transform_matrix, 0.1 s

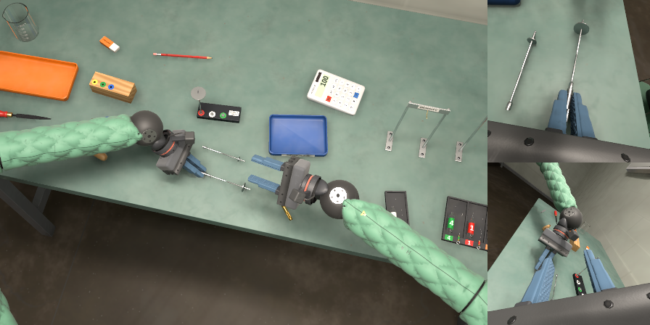R 634 -180 201, 34 93 -15, 62 -10 77, 44. L 693 -29 16, -19 -62 -76, -96 29 0, 7. Camera 105 -196 1497, 39 3 -92, 8 -100 0
right matrix: -0.703 0.624 0.341 0.634 0.359 -0.102 0.928 -0.180 0.614 0.775 -0.153 0.201; gripper: 0.044
left matrix: -0.219 -0.958 -0.187 0.693 -0.733 0.288 -0.616 -0.029 0.644 0.002 -0.765 0.016; gripper: 0.007

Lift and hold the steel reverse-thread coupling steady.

left matrix: -0.221 -0.958 -0.185 0.693 -0.733 0.288 -0.616 -0.029 0.643 0.000 -0.766 0.034; gripper: 0.000
